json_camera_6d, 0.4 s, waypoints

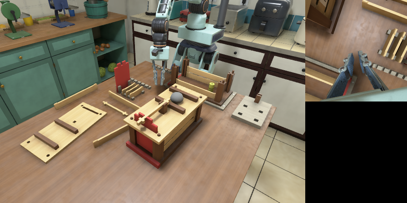R 34 -111 1031, -1 91 42, -100 -3 4, 17. Base. Camera 625, 0 -80 -60
{"arm": {"position": [0.034, -0.111, 1.031], "rotation": [-0.052, 0.417, -0.908, -0.999, -0.030, 0.043], "gripper": 0.017}, "base": [0.000, 0.000, 0.000]}

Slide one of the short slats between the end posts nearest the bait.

{"arm": {"position": [-0.037, -0.103, 1.034], "rotation": [-0.450, 0.472, -0.758, -0.892, -0.275, 0.358], "gripper": 0.017}, "base": [0.000, 0.000, 0.000]}
